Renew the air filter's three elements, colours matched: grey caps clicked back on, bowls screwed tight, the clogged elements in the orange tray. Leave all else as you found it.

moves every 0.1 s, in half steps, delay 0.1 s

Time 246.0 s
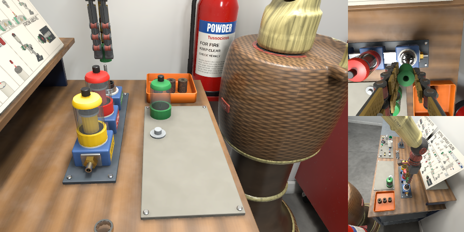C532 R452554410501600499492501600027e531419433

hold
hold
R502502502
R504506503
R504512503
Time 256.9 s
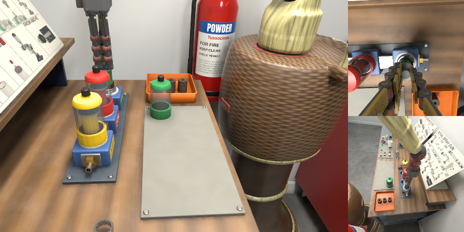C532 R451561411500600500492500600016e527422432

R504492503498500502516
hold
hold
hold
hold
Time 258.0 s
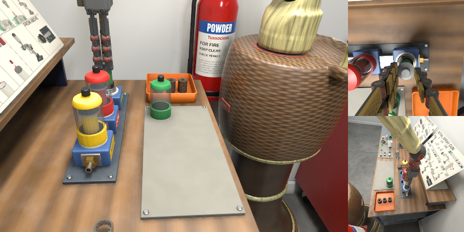C532 R451561411499600500492500600032e528422433

R500482502500486500535
R502470500500472498500
R512462498500464500500
R529466496500464500500
R556476488500464500500
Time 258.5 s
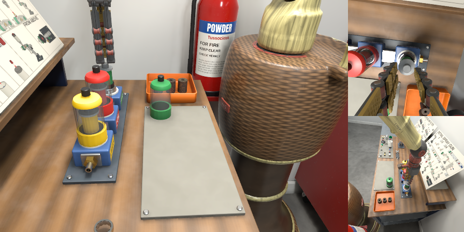C532 R453555410500600499472500596035e531420433

R582492479502464500500
R599506474502464500500
R605514471500464500500
R603520472498464498500
R592520477498464498500
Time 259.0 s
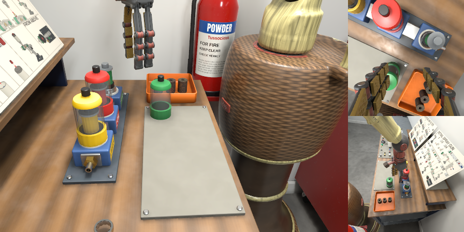C532 R475556403499600500443499582067e545415433

R567516483500466498500
R544510490500468498500
R521504495498478498500
hold
hold
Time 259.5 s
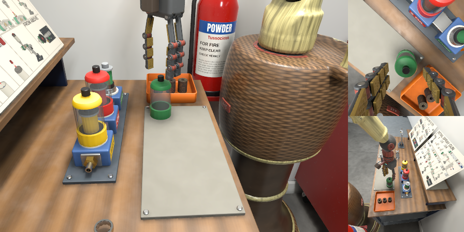C532 R488560400500600500424500565067e552413433

hold
hold
hold
R501496504
hold
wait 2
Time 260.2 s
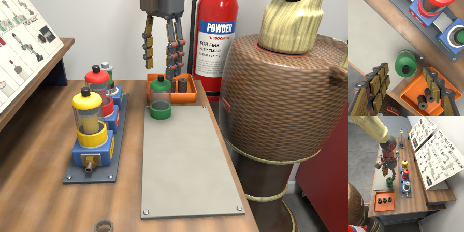C532 R488559400500600500424500565067e552413433

R502508502
R502520502
R502540502
R502556502
R502560502
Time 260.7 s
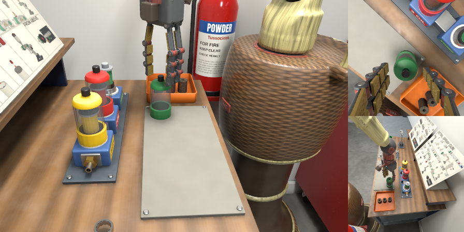C532 R488566400500600500424500565067e549415431

R502550502
R501534504500500502500
R503522505
R502508502
hold
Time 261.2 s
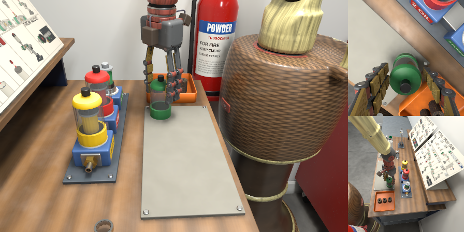C532 R488577400500600500424500565067e540421427

hold
R502496502500500500474
hold
hold
hold
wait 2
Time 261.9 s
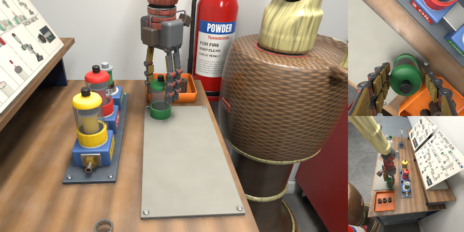C532 R488577400500600500424500565058e541421427

hold
hold
hold
hold
hold
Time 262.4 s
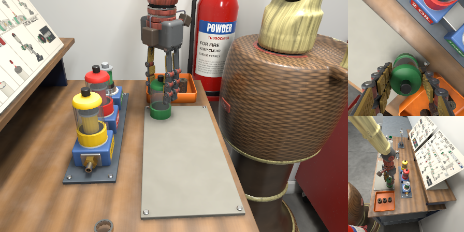C532 R488577400500600500424500565052e541421427

hold
R502484502500488500500
R499466504500476500500
R495438505500470500500
R489418507500470500500
R472404510500468500500
